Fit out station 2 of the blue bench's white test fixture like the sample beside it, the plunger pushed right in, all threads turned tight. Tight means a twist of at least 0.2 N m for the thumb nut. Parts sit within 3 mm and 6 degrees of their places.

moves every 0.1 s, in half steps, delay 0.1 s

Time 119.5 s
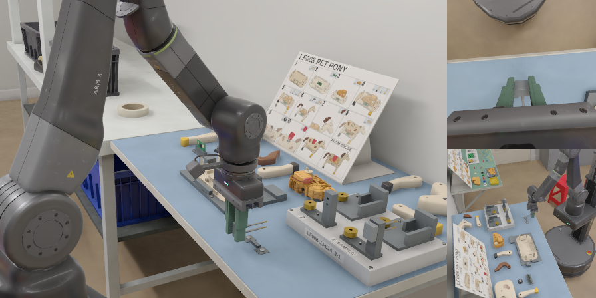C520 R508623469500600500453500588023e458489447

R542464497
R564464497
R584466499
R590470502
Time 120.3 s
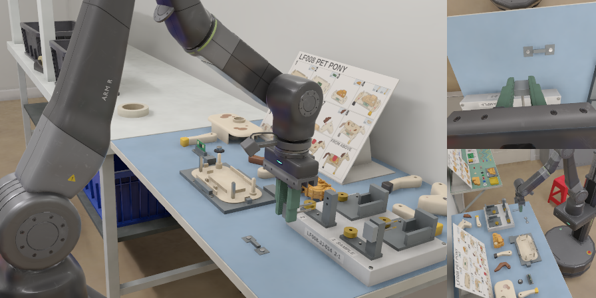C520 R534612470500600500452500588023e469493447

R515498508
hold
hold
hold
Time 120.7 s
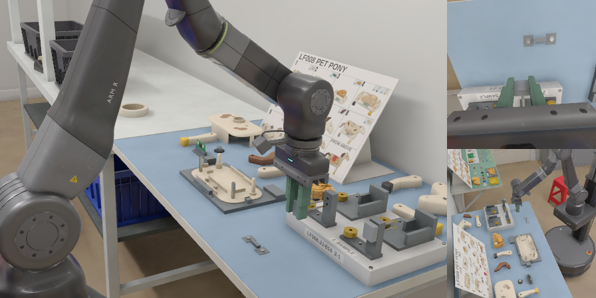C520 R537612472500600500452500588023e470493448

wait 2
R500498502
R503498505
R505498505
R507498504
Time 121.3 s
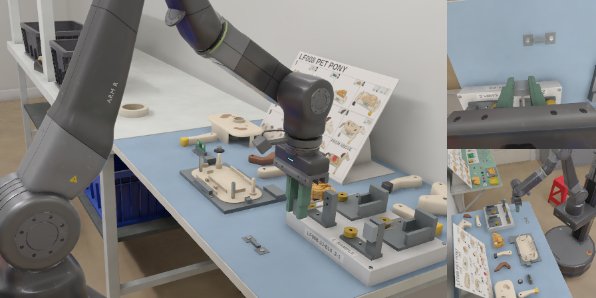C520 R537612473500600500453500588023e471494448

R507498504
R507498504
R507498504
R507500504
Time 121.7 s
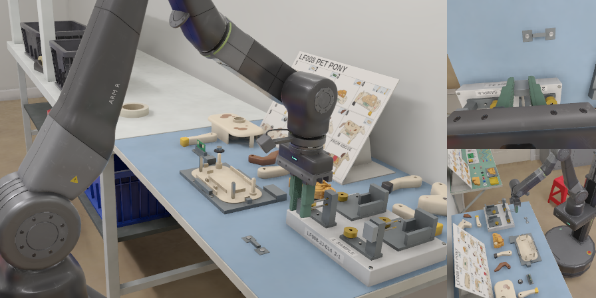C520 R539612474500600500453500588023e472494449

R507500504
R507498504
R509498506
R509498506
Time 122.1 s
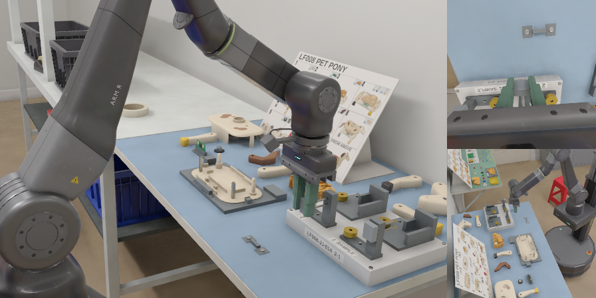C520 R541612474500600500452500588023e473495450

R509498504
R507498504
R507498504
R507498504
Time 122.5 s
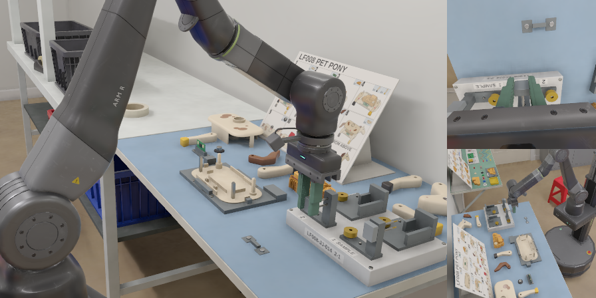C520 R543612476500600500452500588023e474496451

R507500504
R507500504
R507498504
R507498506
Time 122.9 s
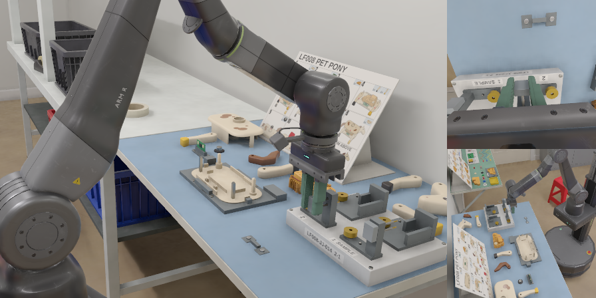C520 R545612477500600500453500588023e476497451

R507498506
R507498504
R507500504
R507500504
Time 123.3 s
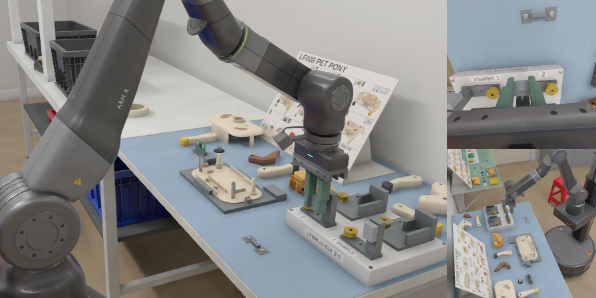C520 R547612478500600500453500588023e477498452

R507500504
R507500504
R507500504
R507500506
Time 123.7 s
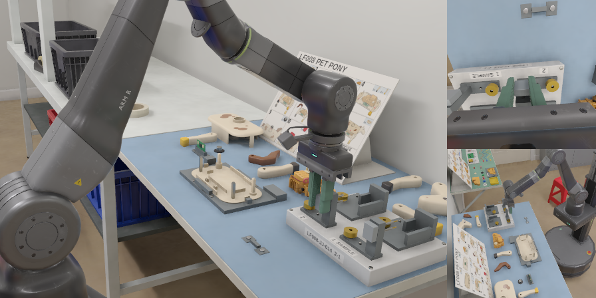C520 R549612479500600500453500588023e478499453

R505500503
R503500503
R504500501
R501500502
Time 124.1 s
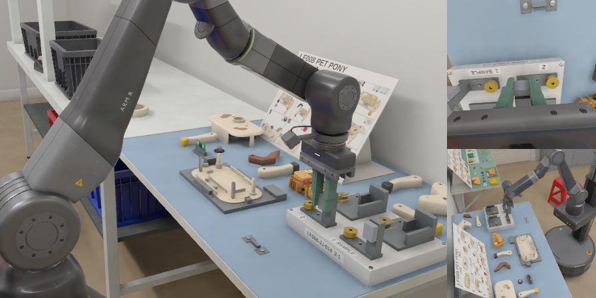C520 R551612480500600500453500588023e480500454

hold
hold
R500500500
R500500500500500500519
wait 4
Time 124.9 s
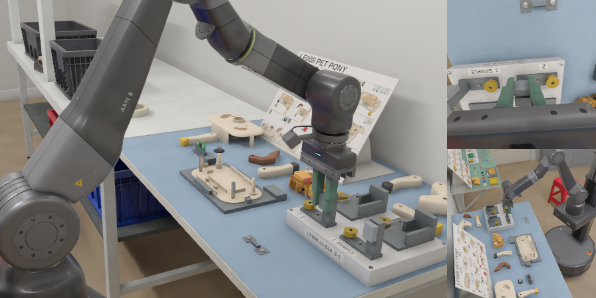C520 R551612480500600500452500588033e480500454

hold
R496494499
R496484499
R498470500
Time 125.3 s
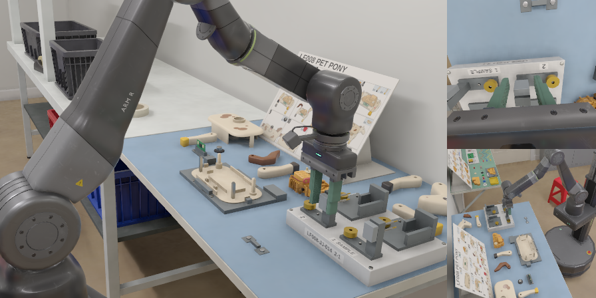C520 R551612480500600500453500588042e479500453

R499454498
R497442497
R491438496
R485440494
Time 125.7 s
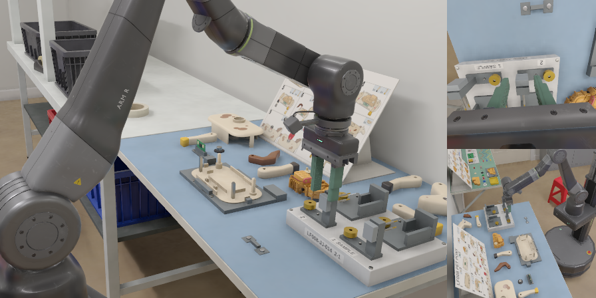C520 R551603480500600500453500588042e476497451

R478440489
R469440483
R462444479
R462450479
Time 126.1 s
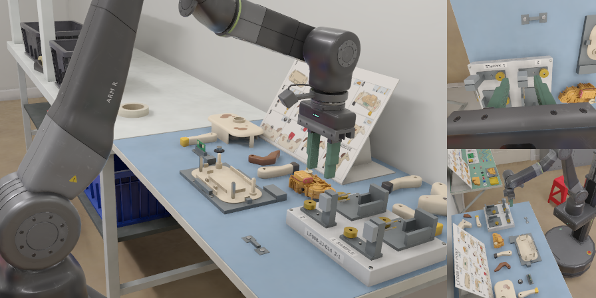C520 R546589477500600500453500588042e466491445

R469464485
R478476489
R489488493
R495496497
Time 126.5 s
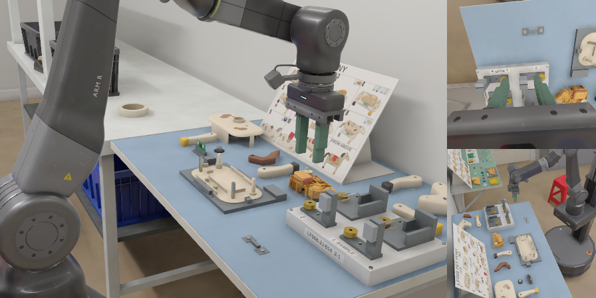C520 R540582474500600500452500588042e460488442

hold
R498498500
hold
hold
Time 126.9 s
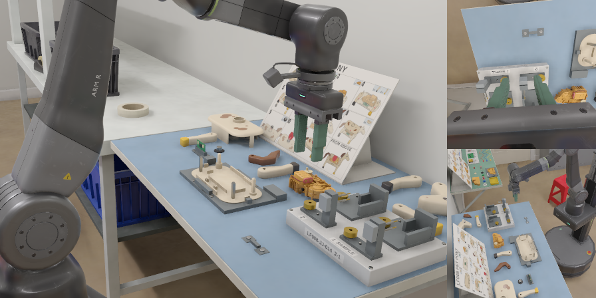C520 R540582474500600500453500588042e460488442

hold
hold
hold
hold
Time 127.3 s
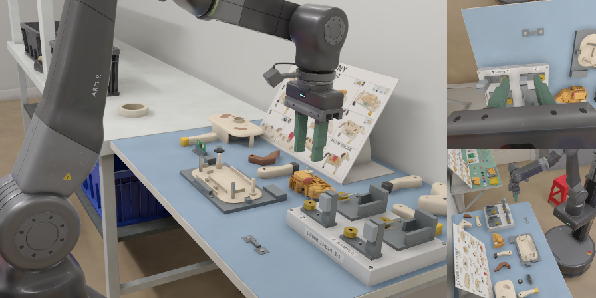C520 R540582474500600500453500588042e460488442

done
